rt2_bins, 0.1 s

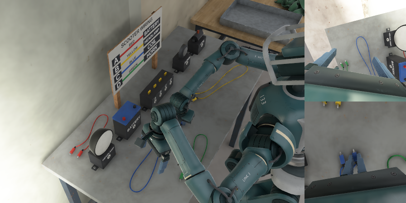R 418 96 15, 2 -30 -95, -100 -6 0, 12. L 370 439 212, 9 18 -98, 89 -46 0, 110. Base. Camera 54 941 1133, 36 -58 -73, -85 -52 0

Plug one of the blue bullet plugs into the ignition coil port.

0 128 128 129 128 128 128 255 128 128 128 128 128 128 0 128 128 128
